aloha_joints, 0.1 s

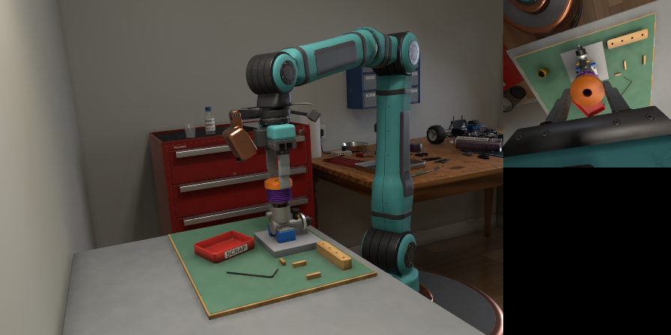R joints -29 -10 108 0 82 29, 497 237 158, 0 0 -100, 0 100 0, 59. Camera 803 1072 372, -28 -94 -20, -95 30 -8
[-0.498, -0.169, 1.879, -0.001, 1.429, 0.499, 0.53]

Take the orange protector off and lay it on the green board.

[-0.497, -0.170, 1.858, -0.001, 1.451, 0.498, 0.44]
